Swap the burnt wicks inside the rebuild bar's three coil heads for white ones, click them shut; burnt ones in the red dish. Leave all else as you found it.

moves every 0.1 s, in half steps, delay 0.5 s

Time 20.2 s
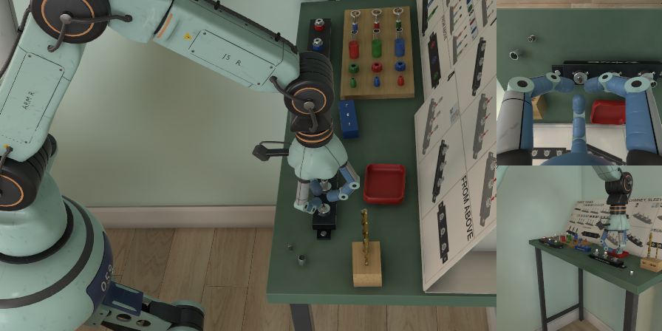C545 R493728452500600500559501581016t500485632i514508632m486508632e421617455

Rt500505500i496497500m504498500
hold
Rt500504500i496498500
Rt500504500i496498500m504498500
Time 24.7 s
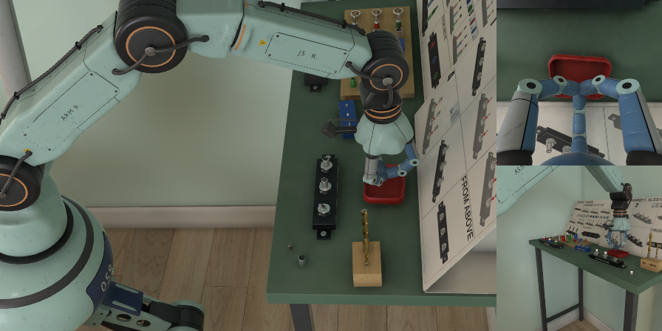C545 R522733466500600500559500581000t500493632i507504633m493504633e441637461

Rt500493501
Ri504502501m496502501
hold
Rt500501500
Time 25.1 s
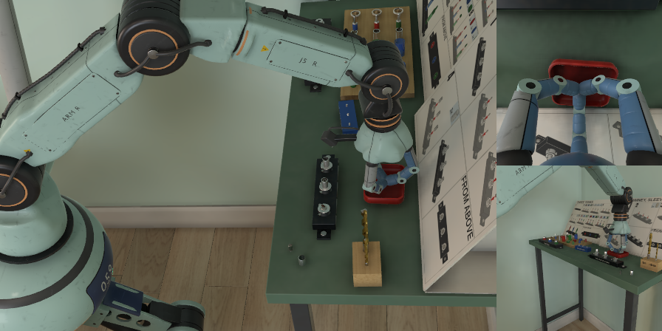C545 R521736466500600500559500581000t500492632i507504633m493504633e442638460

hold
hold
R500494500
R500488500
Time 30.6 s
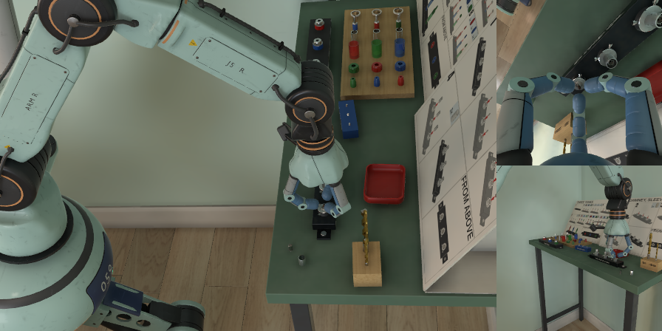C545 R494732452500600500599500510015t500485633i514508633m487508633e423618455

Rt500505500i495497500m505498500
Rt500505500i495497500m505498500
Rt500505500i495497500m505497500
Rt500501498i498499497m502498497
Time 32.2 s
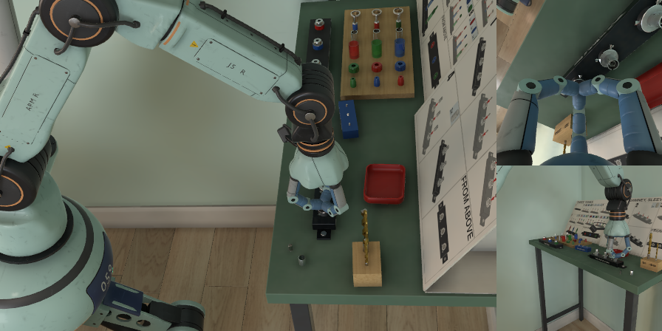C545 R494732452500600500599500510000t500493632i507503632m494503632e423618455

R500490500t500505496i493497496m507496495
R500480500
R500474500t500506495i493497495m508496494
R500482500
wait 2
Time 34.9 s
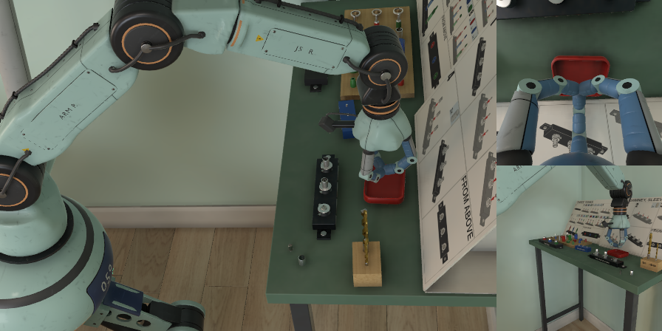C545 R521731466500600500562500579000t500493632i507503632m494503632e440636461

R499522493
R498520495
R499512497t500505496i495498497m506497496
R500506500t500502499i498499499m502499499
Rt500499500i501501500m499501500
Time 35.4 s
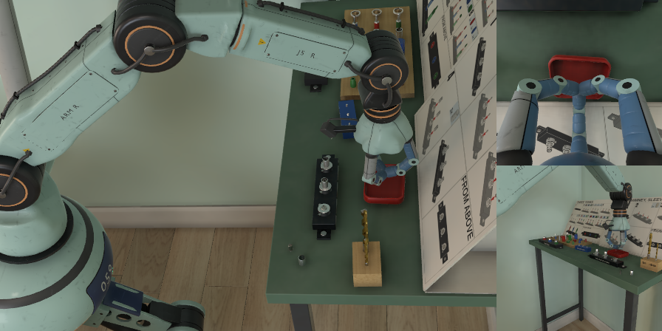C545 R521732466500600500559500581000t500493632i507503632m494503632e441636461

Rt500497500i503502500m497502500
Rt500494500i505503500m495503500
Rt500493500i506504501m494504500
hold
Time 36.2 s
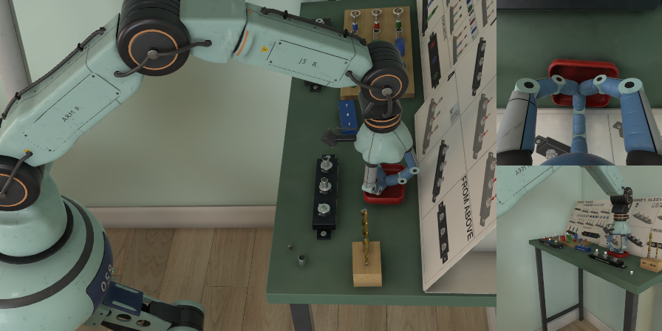C545 R521736465500600500559500580005t500490632i509505632m491505632e442638460

R500486500
R500478500
R499468502500498500500
R496458511500488500500
R493452526500478500500
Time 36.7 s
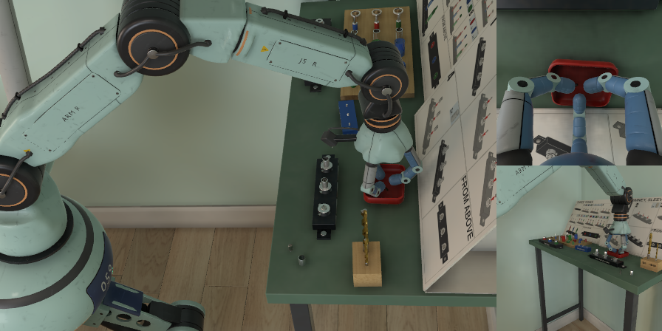C545 R521736465500600500559500580015t500485632i513508633m487508632e442638460

R485460547499472502500
R482474565499472502500
R478486577500472500500
R478494581500472500500
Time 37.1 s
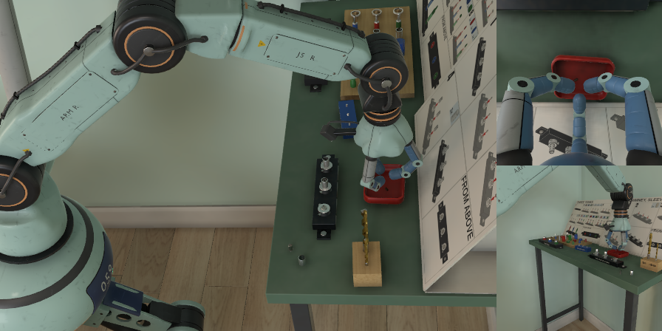C545 R521731466500600500559499581015t500485632i513508633m487508632e440636460

R477500579500472500500
R478502581500472500500
R479508578502474501500
R480518573502472501500
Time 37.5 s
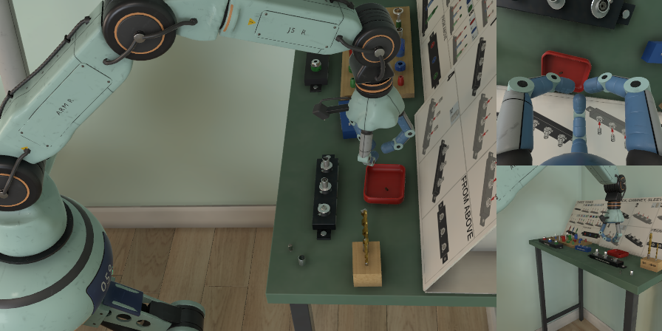C545 R519723475500600500543500590015t500485632i513508633m487508632e437632464

R485532556500472500500
R489540535500474500500
R496528516500484500500
hold
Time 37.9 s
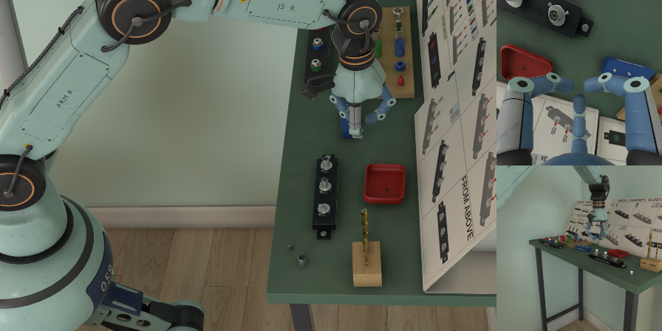C545 R514723492500600500523500597015t500485632i513508633m487508632e434630471

hold
hold
R498516499
R497528498
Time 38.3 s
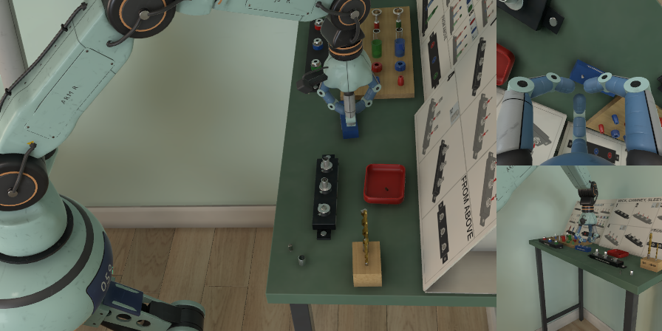C545 R510729504500600500503500600015t500485632i513508633m487508632e435632477

R498526499
R498516499
R500508500
hold
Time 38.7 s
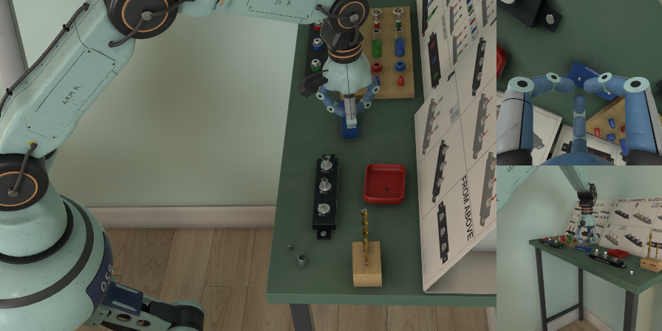C545 R510730505500600500501500600015t500485632i513508633m487508632e435632477

hold
Ri501500500
R500498500t500505500i496498500m504498500
R500496500
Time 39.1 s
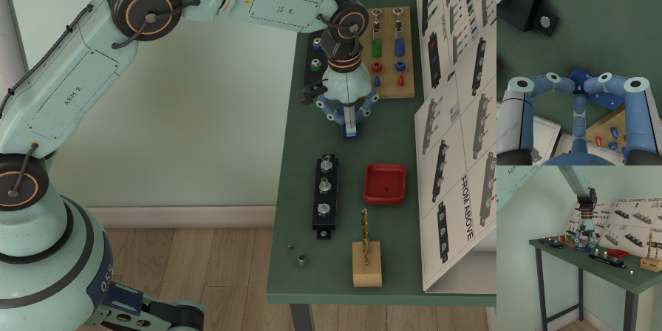C545 R510735505500600500501500600015t500485632i513508633m487508632e436634477

Rt500505500i496498500m504497500
Rt500504500i496497500m504497500
Rt500504500i496497500m504497500
Rt500504500i496497500m504498500
Rt500501500i499500500m501500500
Rt500503498i496498497m503498497
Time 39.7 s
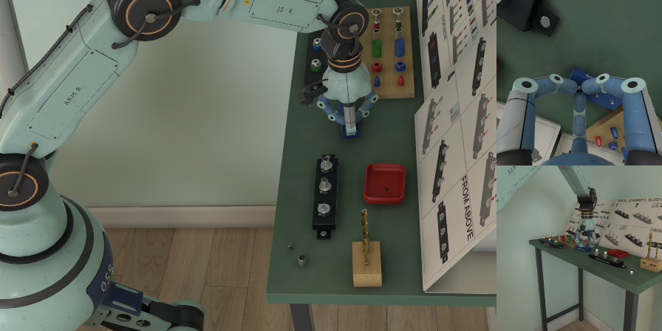C545 R510735505500600500501500600007t500489632i510506633m490506632e436634477

Rt500504497i494497496m505497496
Ri494496495m506496495
Ri495497496m506497496
Rt500504498i494497496m506496496
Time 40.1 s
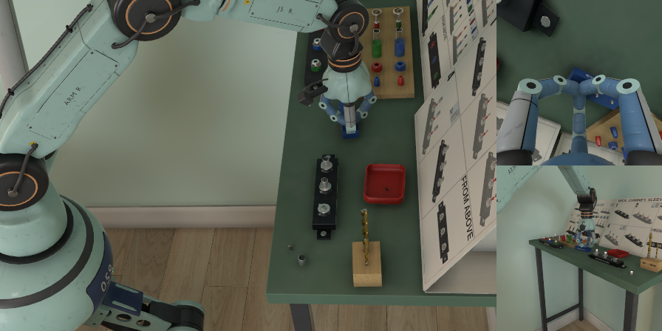C545 R510735505500600500501500600000t500493633i507504634m493504633e436634477

Rt500504497i493497495m507496495
hold
hold
hold
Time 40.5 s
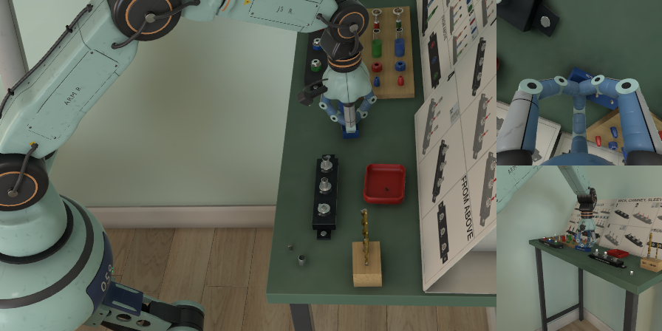C545 R510735505500600500501500600000t500494632i506503633m493504633e436634477

R500496500
R500494500
R500490500
R500482500
R499474502
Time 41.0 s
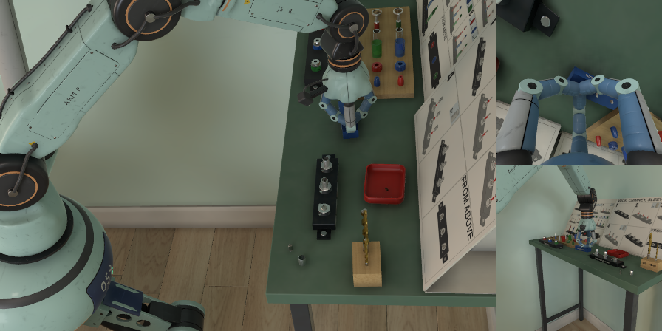C545 R510734505500600500501500600000t500494632i506503633m493504633e436634477

R497482501
hold
R501500498
hold
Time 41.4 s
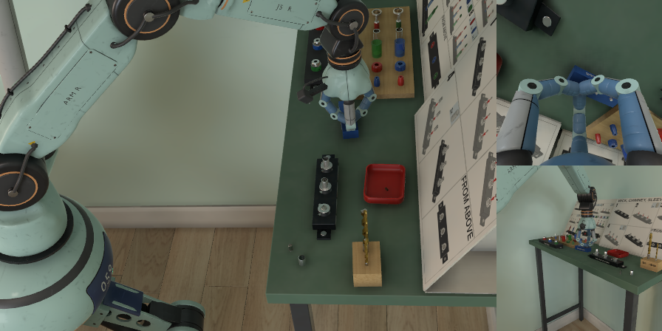C545 R510733505500600500501500600000t500494632i506503633m493504633e436633477

R499496497500502500500
R495476488500510500500
R492458473500518500500
R484462450502522501500
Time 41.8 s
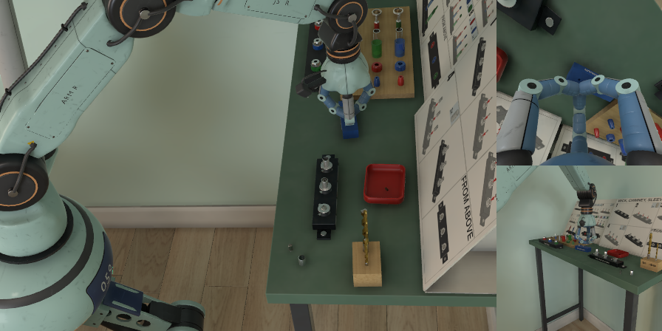C545 R509730505500600500501500600000t500494632i507503633m493504633e435632477

R477474430502524501500
R474486415500524500500
R474494412499524502500
R474498412499524502500
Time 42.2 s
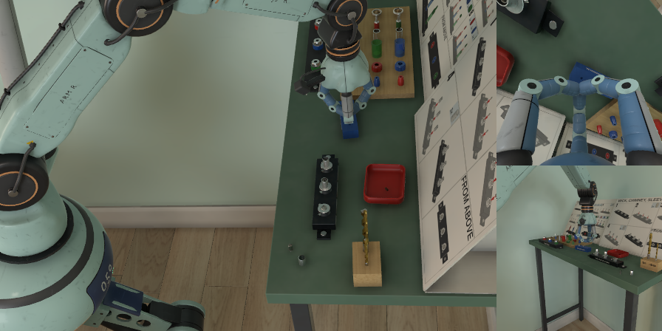C545 R509726503500600500506500600000t500494632i507503633m493504633e434630476

R474500412500524500500
R474500412498524499500
R472502411497524501500
R473508416499524502500t500505497i492496494m508495494
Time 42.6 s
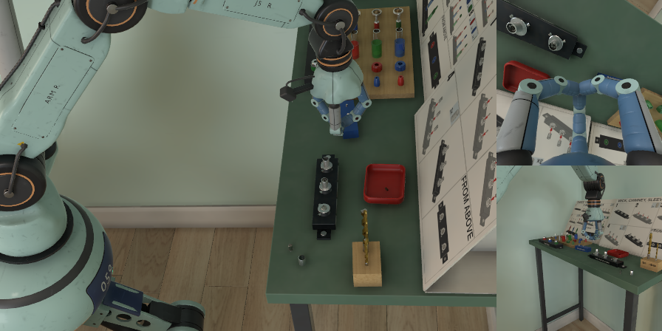C545 R504721487501600501523499597000t500494632i507503633m493504633e428623469

R477514423500524500500i493496495m507496495
R484524443500522500500
R489532462499522502500
R495534481499514502500
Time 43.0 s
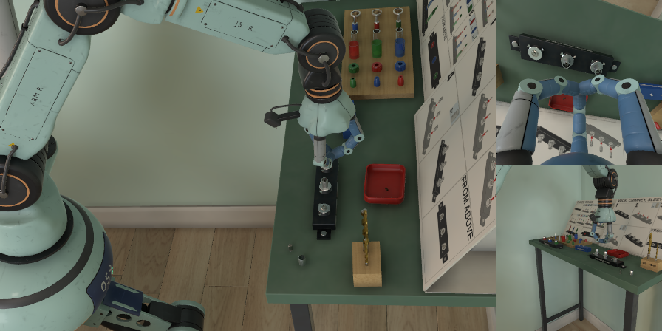C545 R498721468501600500540499591000t500494632i507503633m493504633e422618461

R498528495
R499516502
hold
hold
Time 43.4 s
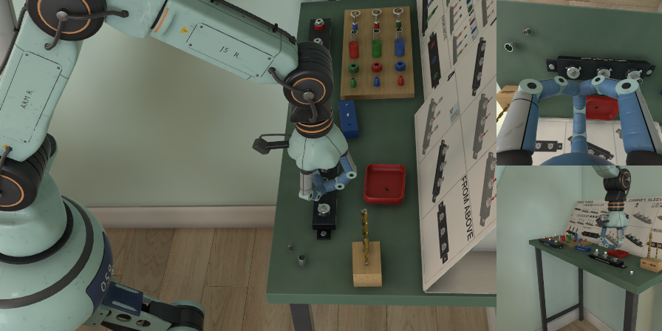C545 R494725454500600501556499583000t500494632i506504633m494504633e420616456

hold
R500502500
R500504500
R501508498
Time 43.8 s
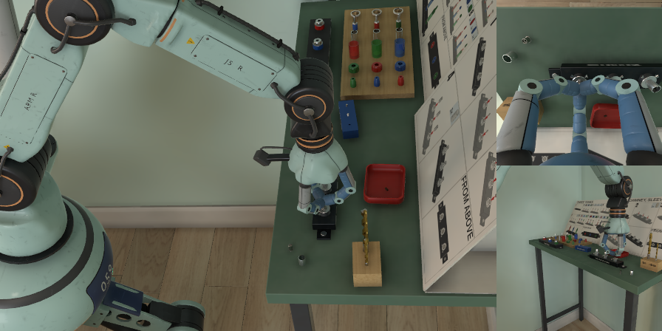C545 R493730452500600501559500581000t500494632i506504633m494504633e422617455

R500510500
R500506500
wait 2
Rt500502499i496498497m503497498
Rt500499500i500500499m500499500
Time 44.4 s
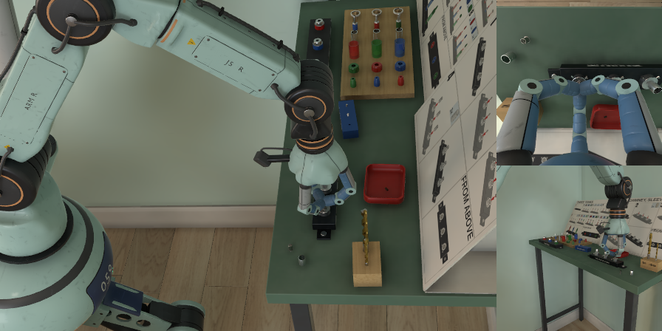C545 R493731452500600500559500581000t500494632i506504633m494504633e422618455

Rt500491501i507504500m493504500
hold
Rt500494500m494503500
hold
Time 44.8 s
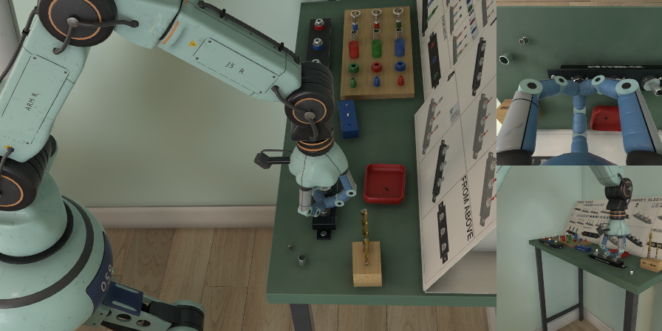C545 R493732452500600500559500581000t500494632i506504633m494504633e423618455

hold
hold
hold
hold
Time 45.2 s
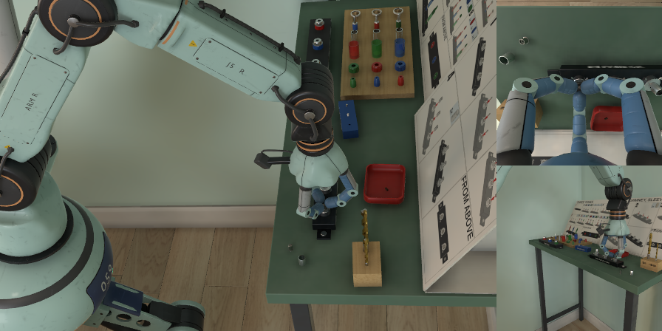C545 R493732452500600500559500581010t500487633i511506633m489507633e423618455

R500490500
R500476500
R496468495
R488468489
R475474475
R459482459
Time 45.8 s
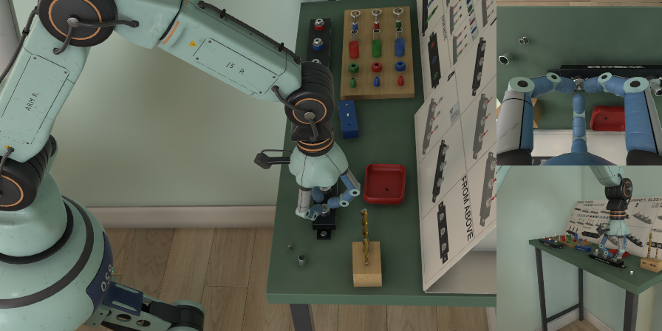C545 R493732452500600500559500581015t500485633i513508633m486508633e423618455

R450494449
R449508448
R456524455
R469540469
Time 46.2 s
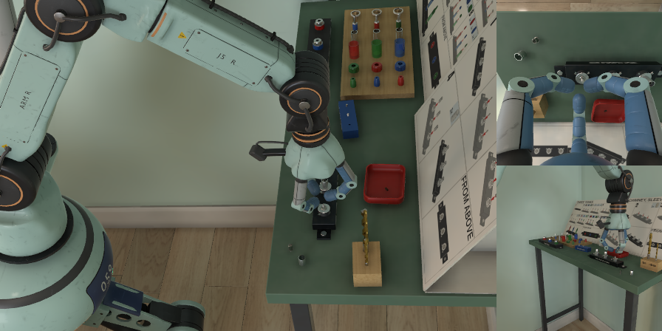C545 R492725450500600501559499581015t500485633i513508633m486508633e419615455

R483546481
R493544492
R498530499
R499514502
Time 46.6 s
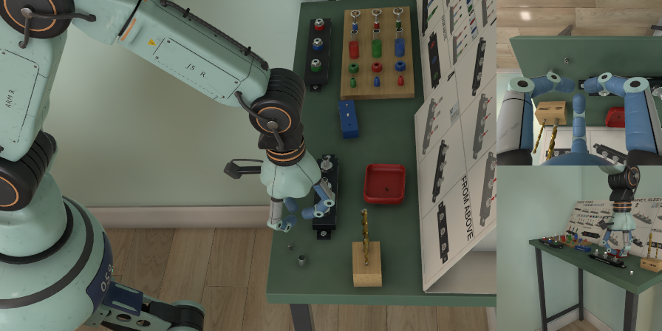C545 R481725440501600501559499581015t500485633i513508633m486508633e412611452

hold
R500500500
hold
R501504498
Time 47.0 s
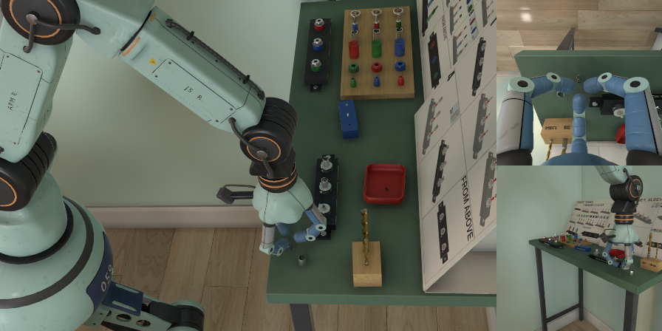C545 R478734436500600501559499581015t500485633i513508633m486508633e414613450

R501512498
R501516498
R500514500
R500508500
hold
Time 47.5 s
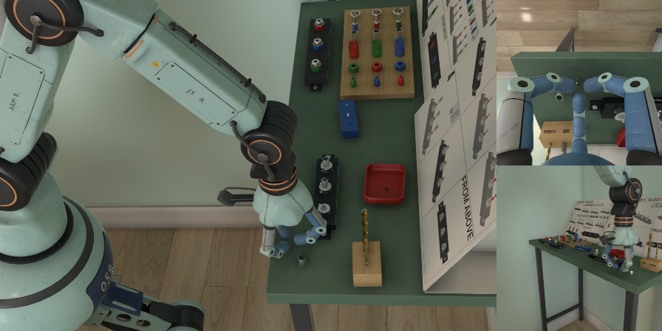C545 R478735437500600501559499581015t500485633i513508633m486508633e415613450

hold
Rt500505500i495497500m505497500
hold
Rt500505500i495497500m505497500
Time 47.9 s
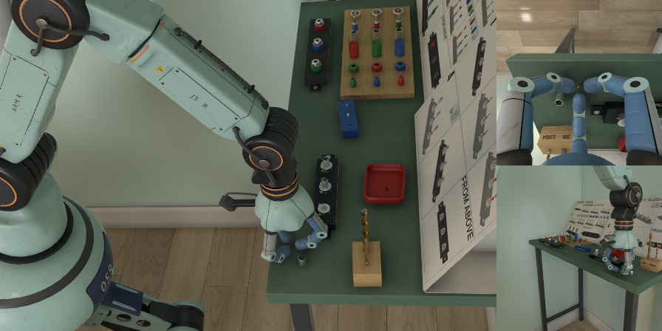C545 R478738436500600501559500581015t500485633i513508633m486508633e417614449

Rt500505500i495497499m505497499
Rt500505500i495497499m505497499
Rt500501498i497498497m503498497
Rt500503496i494496494m506497495
Rt500502497i495497495m504498496
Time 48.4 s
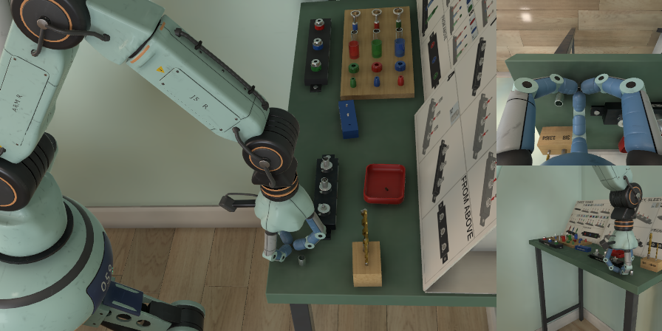C545 R478738436500600501559500581006t500489633i509506633m490506633e417615449

Ri496498497
hold
hold
R500492500
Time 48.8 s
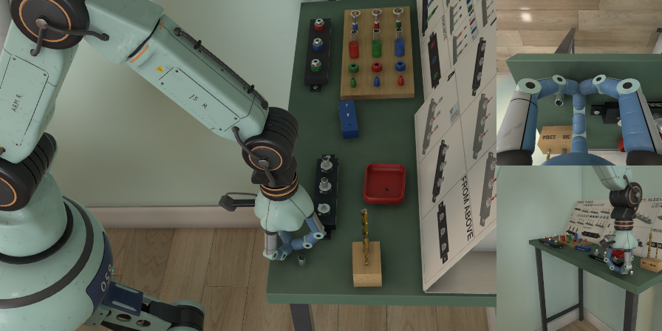C545 R478738436500600501559499581002t500491633i507504633m492504633e417614449

R500482500
R500466500
R502454501t500503498i495497497m504498497
R509448509i495497496m505497497
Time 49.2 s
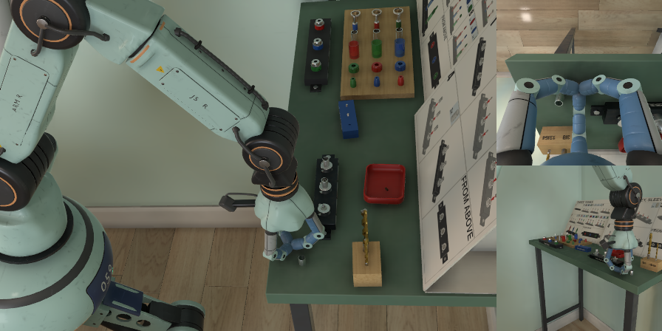C545 R478738436500600501559499581002t500491632i507504633m492504632e417614449

R517454519t500504497i494496495m506497496
R532464534t500505497i493496495
R545478546t500505496i493495494m507496494
R550492553t500506496i492495494m508496494
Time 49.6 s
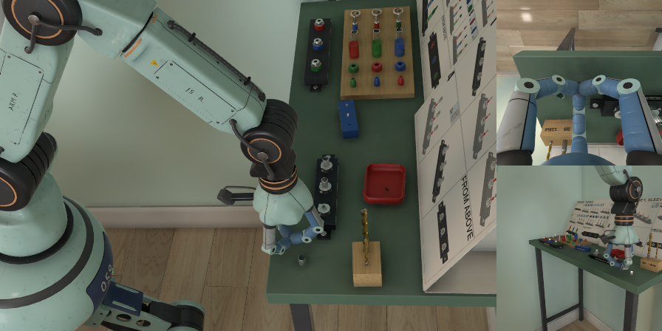C545 R478733436500600501559499581001t500491632i507504632m493504632e415613450

R550502553i491495493m509495493
R539510540t500507495i491494492
R527514526
R512514511
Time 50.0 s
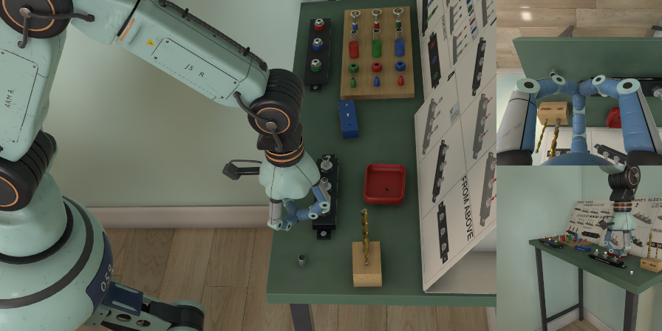C545 R483724442500600500559500581001t500491632i507504632m493504632e412611452

R503514504
hold
hold
hold
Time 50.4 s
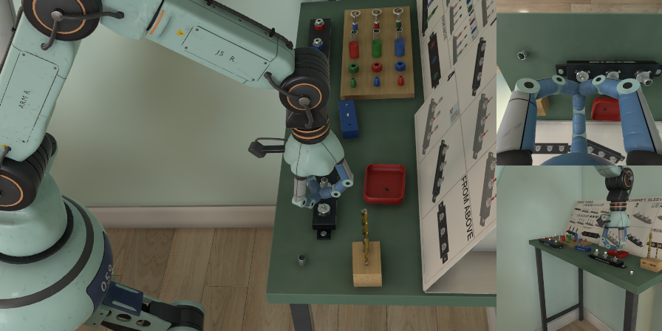C545 R493725451500600500559500581001t500491632i507504632m493504632e418615455

R500502500
R500506500
R500510500
R500514500
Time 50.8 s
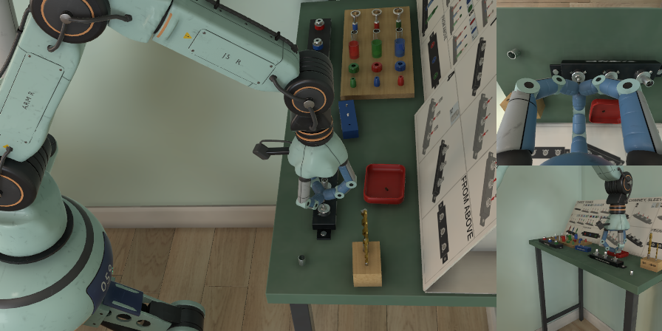C545 R493727452500600500559500581001t500491632i507504632m493504632e421617455

R500516500
R500514500
R500508500
R500504500
hold
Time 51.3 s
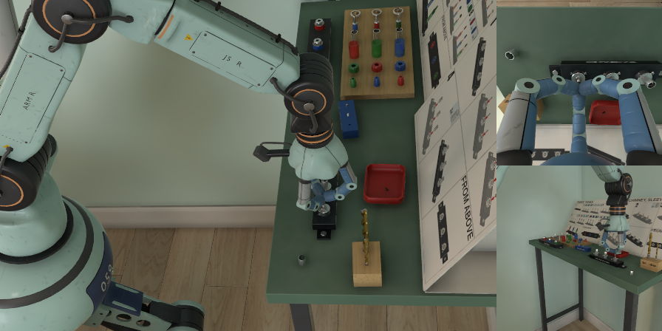C545 R494728452500600500559500581001t500491632i507504632m493504632e421617455

hold
hold
R501504498
hold
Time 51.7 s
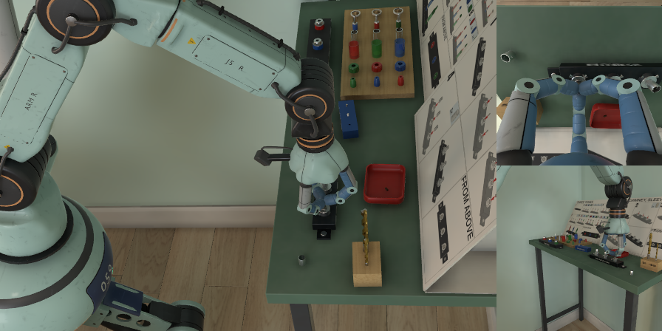C545 R494730452500600500559499581001t500491632i507504632m493504632e422618455

hold
hold
R500504500t500509493i489492490m511493491
R500508500t500514488i482489482m518489483
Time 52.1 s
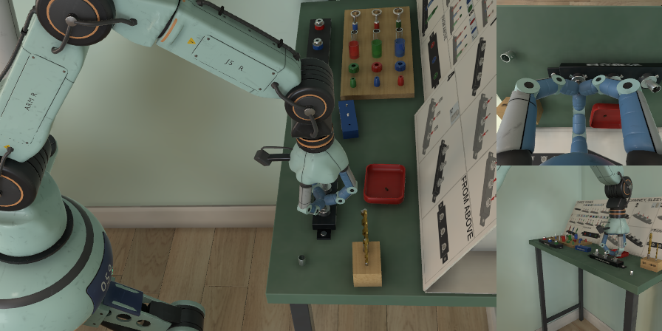C545 R494730452500600500559499581001t500491632i507504632m493504632e422618455

R500512500t500516486i479487479m520488480
R500516500
R500518500m521488480
Rt500516487i478487478m521488479
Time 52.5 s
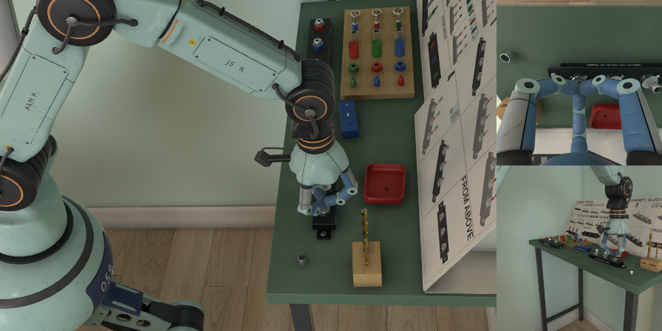C545 R494731452500600500559500581001t500491632i507504632m493504632e422618455

hold
hold
R500506500t500509494i488493490m512493490
R500500500t500499500i499500500m501500500
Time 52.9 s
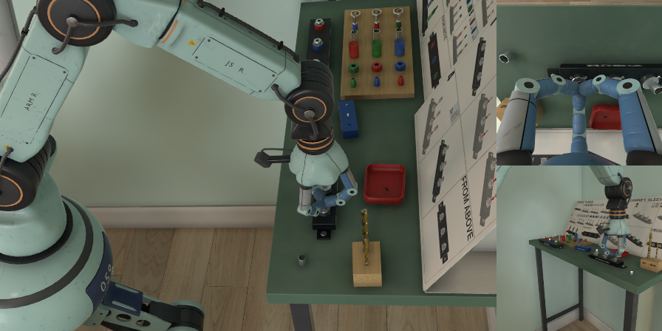C545 R494731452501600500559499581001t500491631i507504632m492504632e423618455

R500498500t500498500i502501500m498501500
Rt500496500i504502500m496502500
Rt500493500i508505500m493504500
R500498500m494504501
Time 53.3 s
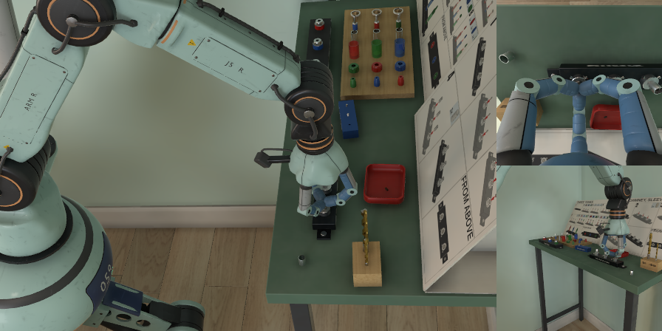C545 R494731452501600500559499581001t500491632i507504632m493504632e423618455

R500488500t500496501
R499476497
R495470488
R488470473
